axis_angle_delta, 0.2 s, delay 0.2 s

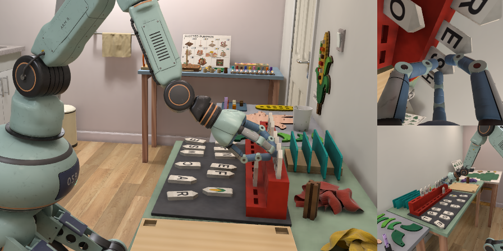R 602 -169 874, 88 -2 -48, 48 -3 88, 20, tips 0 -12 144, 19 7 146, -20 8 147. Base. Camera 527 -1133 1204, -12 95 -27, 99 13 2

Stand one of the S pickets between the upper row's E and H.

position: -0.3 0.0 0.2; gripper: 3.5; thumb: 0.0 -1.5 0.2; index: 0.5 0.7 0.0; middle: -0.3 0.5 0.0
base: 0.0 0.0 0.0
